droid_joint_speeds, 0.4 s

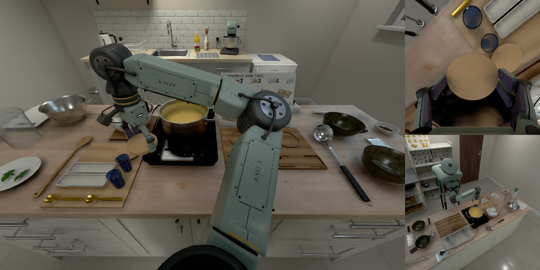R joints 30 109 -68 107 -65 104 -57, 605 201 122, 1 0 -100, 63 78 1, 98. Torso joints 618. Base. Head 0 40. Camera 240 0 457, 77 0 -64, 0 -100 0

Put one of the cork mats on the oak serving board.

[0.71, -0.04, 0.18, 0.32, 0.13, 0.02, -0.34, 0.33, 0.003, 0.000, 0.000, 0.000, 0.00, 0.00]
